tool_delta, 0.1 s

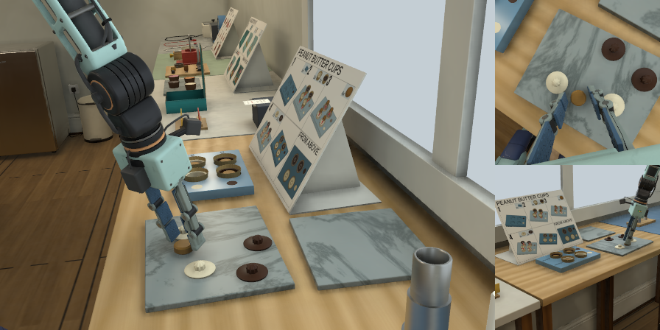R -130 392 727, 17 96 24, 81 0 -58, 45. Camera 436, -2 36 93, 100 5 0

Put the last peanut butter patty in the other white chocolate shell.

R498500506500500500500
